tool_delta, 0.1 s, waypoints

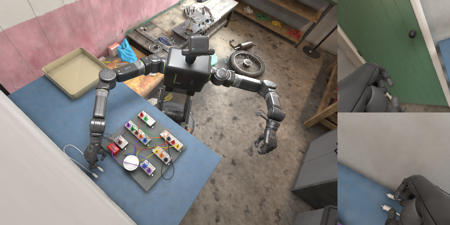R -231 1026 284, 27 94 -20, -55 -2 -84, 10, tips 17 29 107, 18 65 108, 6 43 74, -10 40 66, -22 39 59. L 615 912 354, -26 91 -34, 12 38 92, 11, tips 17 -29 106, 17 -65 108, 6 -44 74, -10 -40 66, -21 -39 59. Base. Camera 1103, 11 85 52, 99 -13 0

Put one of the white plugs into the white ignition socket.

R488504524501506503501t500500500i500500500m500500500r500500500l501500500 L499500500500500500499t498500500i500500500m500500500r500499500l500500500 B500500501
